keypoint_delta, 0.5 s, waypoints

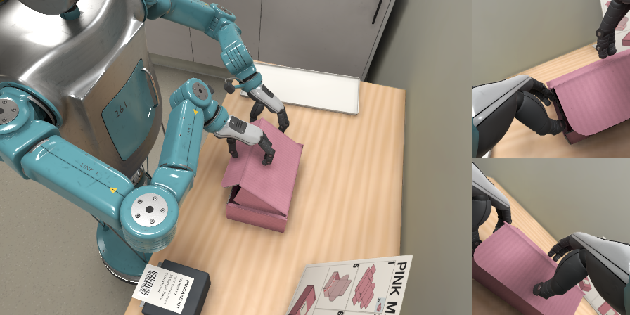R 36 695 506, 16 99 -5, 95 -17 -26, 65, tips 15 5 124, 21 84 125, 4 84 125. L 83 755 632, -9 93 -36, -98 -2 19, 45, tips 15 -17 124, 21 -77 125, 4 -77 125. Base. Camera 848, 0 81 58, 100 0 0

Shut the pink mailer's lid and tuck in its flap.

R487530504573496481530473493t501508500i500500500 L498512499498501502507500501t496501500i500501500m500500500 B500500500
